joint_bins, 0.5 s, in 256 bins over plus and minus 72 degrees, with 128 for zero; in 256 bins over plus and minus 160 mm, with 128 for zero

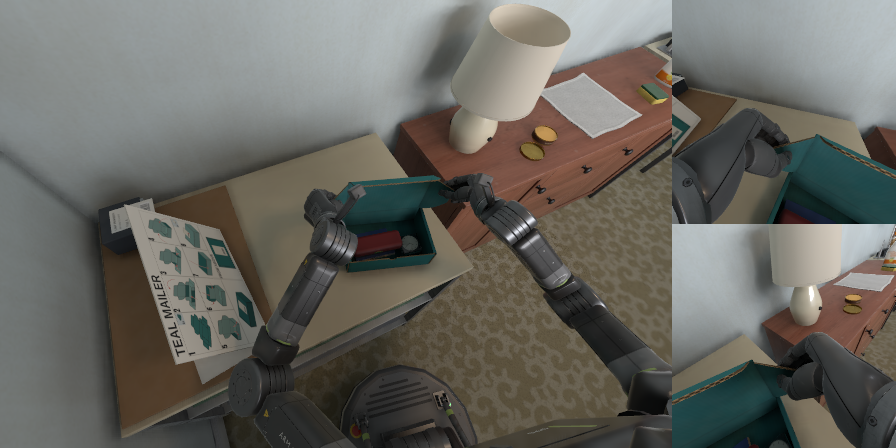R joints 51 21 -36 109 8 -91 101, 605 -119 984, 52 47 -71, 67 -74 1, 0, tips 12 42 123, 21 53 125, 3 56 126, -13 63 121, -27 50 109. L joints 55 34 -38 103 26 -76 95, 629 165 984, 44 -55 -71, -79 -62 -1, 0, tips 14 -41 122, 20 -53 125, 3 -55 125, -12 -61 121, -27 -50 110. Torso joints 254. Base. Camera 211 286 1629, 48 -14 -87, -23 -97 4

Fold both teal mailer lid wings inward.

128 108 115 121 88 107 158 0 129 128 129 128 126 126 128 129 129 128 128 128 128 128 128 125 111 118 134 86 102 166 0 128 128 128 128 129 128 128 128 129 128 130 128 128 128 128 128 128 128 128
